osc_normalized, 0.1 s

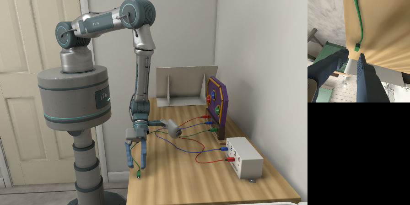R 459 -295 42, 22 -69 -69, 95 31 0, 28. Base. Camera 746 -1020 562, -28 90 -32, 96 29 -3

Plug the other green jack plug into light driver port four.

[-0.003, -0.002, -0.010, 0.000, 0.000, 0.000, 0.37, 0.000, 0.000, 0.000]
